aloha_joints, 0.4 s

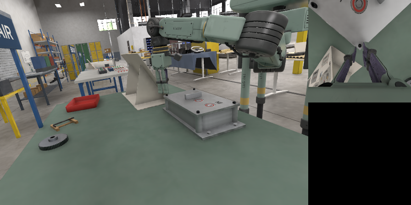R joints -18 105 74 108 70 100 155, 577 -278 967, 0 0 -100, 93 36 0, 18. Torso joints 615. Base. Camera 1068 248 1139, -60 -74 -30, -75 65 -12
[-0.317, 1.831, 1.285, 1.877, 1.228, 1.751, 2.712, 0.15, 0.615, 0.000, 0.000, 0.000]

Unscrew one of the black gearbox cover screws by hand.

[-0.319, 1.817, 1.299, 1.891, 1.244, 1.739, 2.707, 0.15, 0.615, 0.000, 0.000, 0.000]
